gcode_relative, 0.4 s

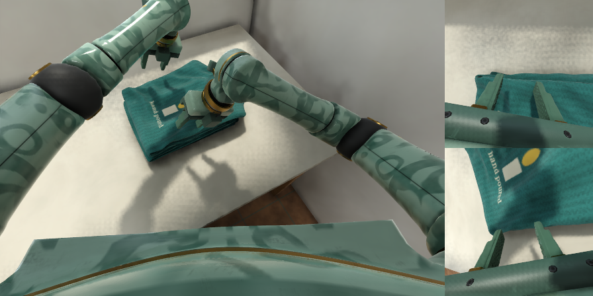R 434 70 918, 12 57 -81, 35 -79 -50, 50. L 667 196 927, 20 51 -84, 37 -83 -42, 50. Base. Camera 148 -3 1309, 46 -2 -89, -5 -100 0

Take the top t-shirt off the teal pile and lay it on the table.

T1 G91 G1 X-0.2 Y0.3 Z0.1
T2 G91 G1 X-0.2 Y0.3 Z0.1
M100 (base) 9.6 -20.6 0.2
